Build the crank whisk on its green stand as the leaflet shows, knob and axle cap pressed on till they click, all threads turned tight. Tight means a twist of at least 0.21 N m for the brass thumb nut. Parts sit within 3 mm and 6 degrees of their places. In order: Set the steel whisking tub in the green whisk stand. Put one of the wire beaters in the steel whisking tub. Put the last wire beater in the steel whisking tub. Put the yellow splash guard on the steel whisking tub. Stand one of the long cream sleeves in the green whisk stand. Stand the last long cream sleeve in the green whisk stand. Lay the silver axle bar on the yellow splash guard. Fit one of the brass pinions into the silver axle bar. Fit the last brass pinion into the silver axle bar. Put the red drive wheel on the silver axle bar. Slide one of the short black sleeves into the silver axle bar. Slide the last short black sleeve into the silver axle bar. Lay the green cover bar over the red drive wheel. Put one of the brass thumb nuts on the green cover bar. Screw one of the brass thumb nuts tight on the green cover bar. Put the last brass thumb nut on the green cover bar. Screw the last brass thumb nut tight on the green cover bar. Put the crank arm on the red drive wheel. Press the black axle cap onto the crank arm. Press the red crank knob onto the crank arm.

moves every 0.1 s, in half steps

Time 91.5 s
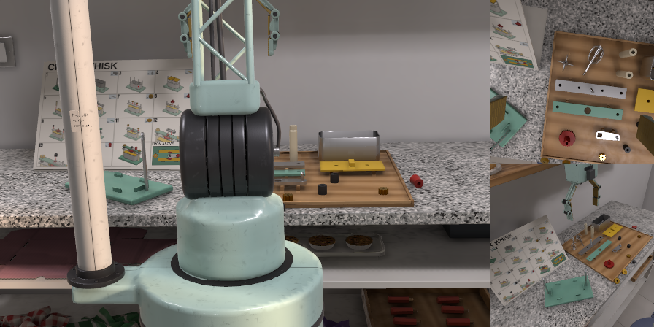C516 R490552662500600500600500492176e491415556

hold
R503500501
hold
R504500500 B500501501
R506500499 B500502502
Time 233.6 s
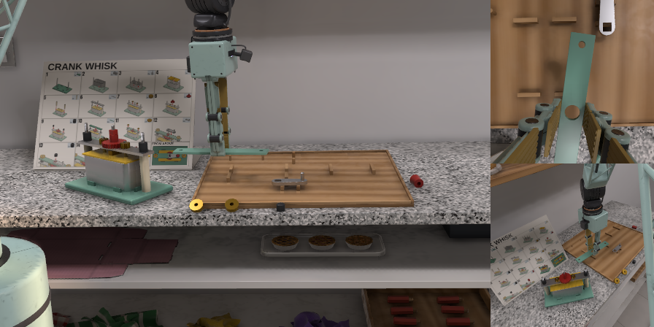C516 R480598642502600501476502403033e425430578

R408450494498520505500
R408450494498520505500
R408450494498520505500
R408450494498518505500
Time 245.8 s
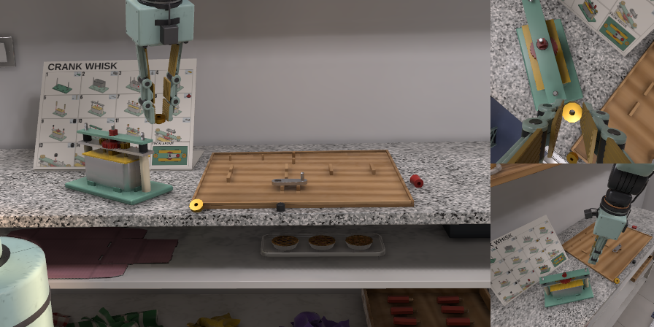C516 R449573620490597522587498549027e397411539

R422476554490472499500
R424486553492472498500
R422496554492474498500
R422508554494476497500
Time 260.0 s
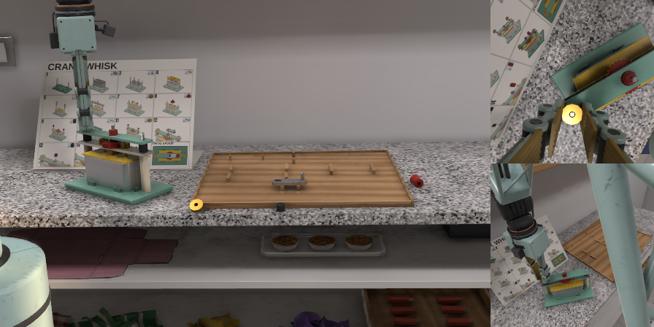C516 R403585652500600500514500401026e385418570

R498498501500578500500
R498498501500578500500
R498498501500580500500
R498498501500580500500
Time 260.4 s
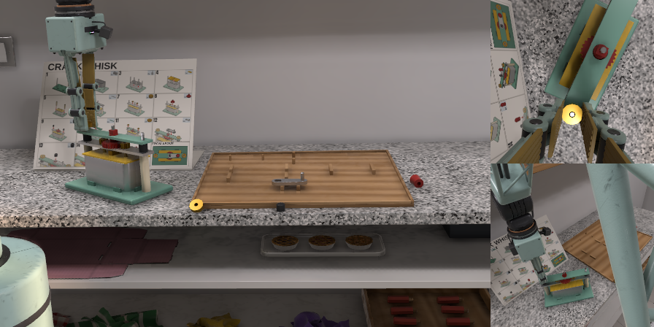C516 R403585652500600500456500410026e385418570

R498498501500580500500
R498498501500580500500
R498498501500578500500
R498498501500578500500
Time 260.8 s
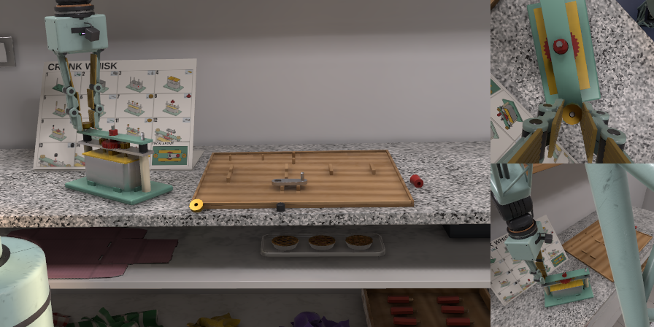C516 R403585652500600500413500451026e385418570

R498498501500580500500
R498498501500574500500
R498498501500546500500
hold
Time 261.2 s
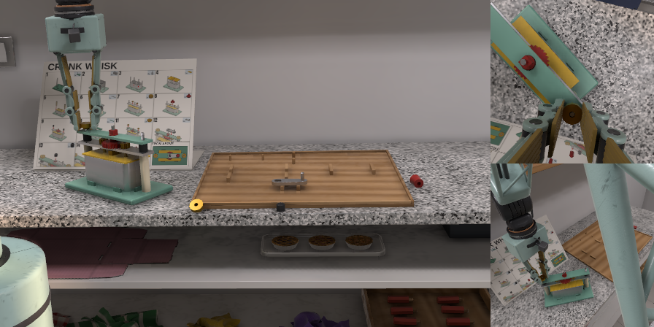C516 R403585652500600500400500499026e385418570

hold
hold
R500496500500500500510
hold
hold
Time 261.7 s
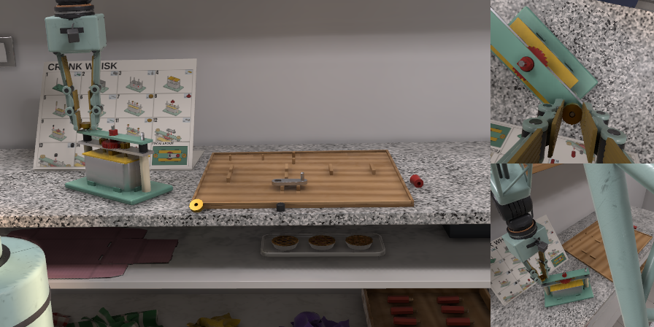C516 R403585652500600500400500501031e385418570

R498498501500498500500
hold
R500502500
R502500499500482500500
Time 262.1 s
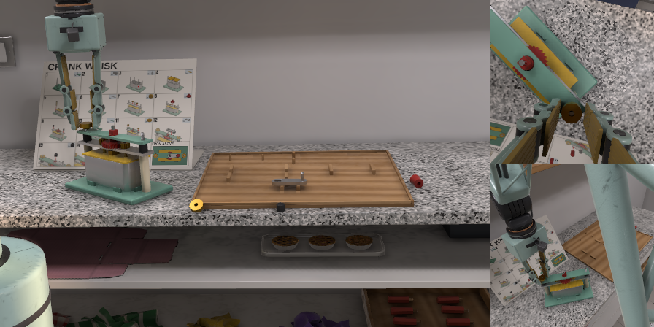C516 R403584652500600500400500500037e385418570

R500500500500450500500
R500500500500428500500
R500500500500420500500
R500500500500420500500
